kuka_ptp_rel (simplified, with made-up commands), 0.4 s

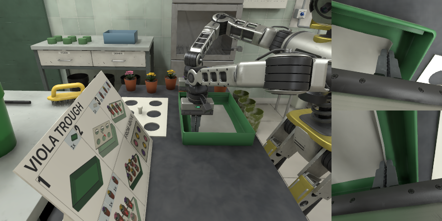R joints 107 46 -124 104 -83 66 -29, 436 -225 25, 0 0 -100, 99 -13 0, 3. L joints 97 6 -111 78 -79 72 -28, 464 -13 25, 0 0 -100, 99 -12 -1, 3. Torso joints 389. Base. Camera 658 640 466, -11 -87 -47, -99 12 1

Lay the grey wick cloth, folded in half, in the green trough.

R: PTP_REL {A1 -0.05, A2 -0.13, A3 0.06, A4 -0.02, A5 0.02, A6 -0.06, A7 0.05}
R: GRIP(24.9)
L: PTP_REL {A1 0.01, A2 0.13, A3 -0.02, A4 0.06, A5 -0.02, A6 -0.01, A7 -0.08}
L: GRIP(25.1)
